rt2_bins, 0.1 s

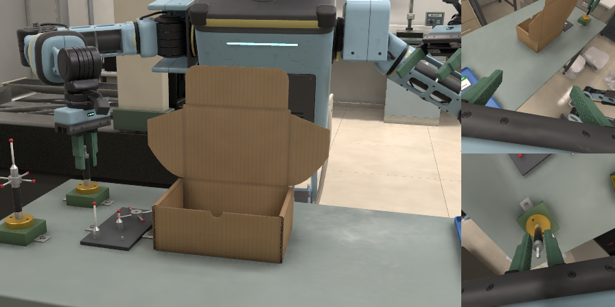R 460 -341 91, 0 0 -100, 90 -45 0, 21. L 356 346 288, 45 -64 -63, -86 -50 -10, 110. Base. Camera 1568 142 452, -95 -15 -28, -16 99 1

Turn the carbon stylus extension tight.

0 128 128 128 128 128 174 207 128 128 128 128 128 128 0 128 128 128
